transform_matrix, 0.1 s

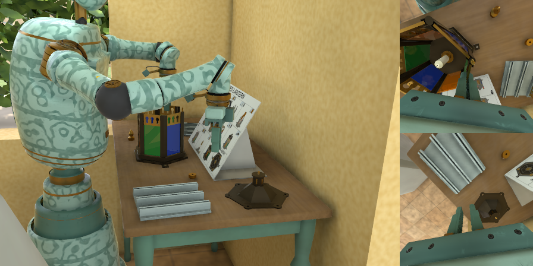R 520 -357 963, 0 0 -100, 26 97 0, 17. L 369 136 954, 0 0 -100, 33 94 0, 3. Base. Camera 416 -1448 1336, 5 95 -29, 100 -4 2
right matrix: -0.966 0.257 0.000 0.520 0.257 0.966 0.002 -0.357 0.001 0.002 -1.000 0.963; gripper: 0.017
left matrix: -0.944 0.330 -0.002 0.369 0.330 0.944 0.001 0.136 0.002 0.000 -1.000 0.954; gripper: 0.003
base: 0.000 0.000 0.000

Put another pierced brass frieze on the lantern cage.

right matrix: -0.967 0.255 -0.001 0.519 0.255 0.967 0.001 -0.357 0.001 0.001 -1.000 0.963
left matrix: -0.944 0.329 -0.003 0.369 0.329 0.944 0.000 0.135 0.002 -0.001 -1.000 0.953; gripper: 0.017
